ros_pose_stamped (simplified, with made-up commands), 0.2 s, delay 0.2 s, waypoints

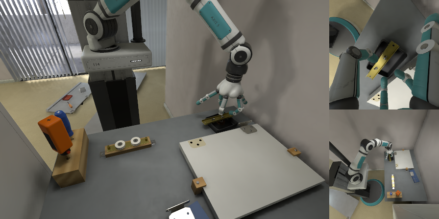R 470 470 79, 0 0 -100, 96 -27 0, 53, tips 0 -34 136, 113 -37 129, 20 28 136, -20 28 136, -112 -36 129. Camera 923 31 493, -76 26 -59, 31 95 1
pose: {position: {x: 0.4700, y: 0.4699, z: 0.0785}, orientation: {x: 0.796, y: 0.605, z: 0.000, w: 0.001}}
gripper: {position: 0.0527}
thumb: {thumb_x: 0.0000, thumb_y: -0.0345, thumb_z: 0.1360}
index: {index_x: 0.1130, index_y: -0.0368, index_z: 0.1291}
middle: {middle_x: 0.0200, middle_y: 0.0276, middle_z: 0.1363}
ring: {ring_x: -0.0203, ring_y: 0.0278, ring_z: 0.1359}
little: {little_x: -0.1125, little_y: -0.0364, little_z: 0.1293}

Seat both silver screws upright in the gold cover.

pose: {position: {x: 0.4728, y: 0.4730, z: 0.0858}, orientation: {x: 0.768, y: 0.641, z: -0.001, w: 0.001}}
gripper: {position: 0.0602}
thumb: {thumb_x: 0.0000, thumb_y: -0.0379, thumb_z: 0.1392}
index: {index_x: 0.1135, index_y: -0.0363, index_z: 0.1285}
middle: {middle_x: 0.0220, middle_y: 0.0310, middle_z: 0.1397}
ring: {ring_x: -0.0226, ring_y: 0.0312, ring_z: 0.1393}
little: {little_x: -0.1133, little_y: -0.0366, little_z: 0.1284}
